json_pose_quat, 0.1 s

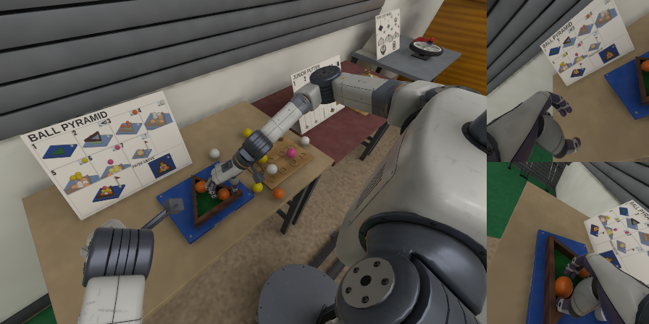R 479 19 48, 0 0 -100, 66 75 0, 44, tips 15 18 124, 24 77 125, 6 78 125, -10 41 60, -22 41 54. L 470 340 193, 0 0 -100, -100 0 0, 50, tips 15 -14 124, 23 -79 125, 6 -79 125, -10 -40 66, -21 -39 60. Base. Camera 189 355 691, 37 -56 -74, -80 -60 6
{"right": {"position": [0.479, 0.019, 0.048], "rotation": [0.002, -0.353, -0.936, 0.001], "gripper": 0.044, "thumb": [0.015, 0.018, 0.124], "index": [0.024, 0.077, 0.125], "middle": [0.006, 0.078, 0.125], "ring": [-0.010, 0.041, 0.060], "little": [-0.022, 0.041, 0.054]}, "left": {"position": [0.470, 0.340, 0.193], "rotation": [0.000, 0.705, -0.709, 0.002], "gripper": 0.050, "thumb": [0.015, -0.014, 0.124], "index": [0.023, -0.079, 0.125], "middle": [0.006, -0.079, 0.125], "ring": [-0.010, -0.040, 0.066], "little": [-0.021, -0.039, 0.060]}, "base": [0.000, 0.000, 0.000]}

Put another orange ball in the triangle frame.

{"right": {"position": [0.478, 0.018, 0.051], "gripper": 0.049, "thumb": [0.015, 0.013, 0.124], "index": [0.024, 0.078, 0.126], "ring": [-0.010, 0.041, 0.063], "little": [-0.021, 0.039, 0.058]}, "left": {"thumb": [0.016, -0.013, 0.124], "index": [0.023, -0.079, 0.126]}}
